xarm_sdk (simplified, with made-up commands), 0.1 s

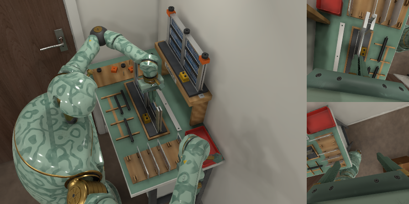R 438 -257 267, 1 0 -100, 0 -100 0, 110. L 458 204 156, 1 -18 -98, -100 -4 0, 2. Base. Camera 176 -625 1259, 20 58 -79, 95 -32 1
right.set_servo_cartesian([438.2, -257.0, 267.4, -179.9, -0.5, 0.0])
right.set_gripper_position(850)
left.set_servo_cartesian([458.4, 203.7, 155.7, -180.0, -10.7, -87.5])
left.set_gripper_position(19)
base.move(0.0, 0.0, 0.0)

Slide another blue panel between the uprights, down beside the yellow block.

right.set_servo_cartesian([438.2, -257.0, 267.5, -179.9, -0.5, 0.0])
left.set_servo_cartesian([458.2, 204.4, 114.2, -179.8, -10.7, -87.5])
left.set_gripper_position(3)
base.move(-0.1, 0.0, 0.0)
